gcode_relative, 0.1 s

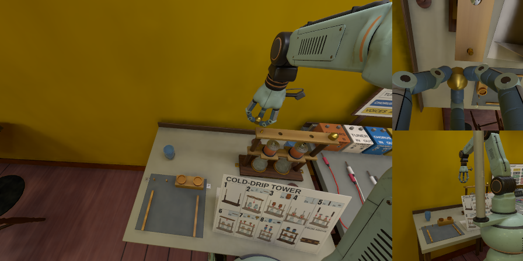R 460 32 1082, 0 0 -100, -89 45 0, 18, tips 0 -17 145, 13 9 145, -16 9 145. Base. Head 6 52. Camera 47 218 1516, 61 6 -79, 10 -99 0

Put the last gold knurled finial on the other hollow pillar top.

G91 G1 X-5.3 Y-5.3 Z-0.3 A0.1 B-0.1 C3.4 S22.0
